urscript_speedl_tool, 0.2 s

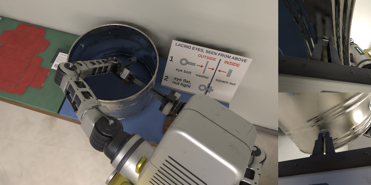R 71 912 416, -81 -1 59, -57 -22 -79, 6. L 39 913 437, 81 1 -59, -22 -92 -32, 16. Base. Camera 1117, 1 91 41, 100 -1 0

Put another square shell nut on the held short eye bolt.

speedl(in_tool([0.001, 0.001, 0.004, 0.02, 0.00, 2.14]), a=5) # right
rq_move(254) # right
speedl(in_tool([0.002, -0.005, -0.002, -0.01, -0.01, 1.80]), a=5) # left
rq_move(255) # left
set_base([0.000, 0.000, 0.00])
